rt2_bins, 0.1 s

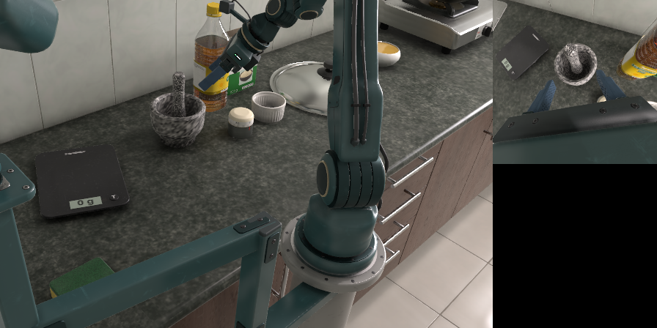R 465 -123 183, 54 36 -76, 57 -82 1, 77. Camera -316 583 717, 55 -60 -59, -69 -72 8

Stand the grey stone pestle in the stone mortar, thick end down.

0 128 128 129 128 128 128 76
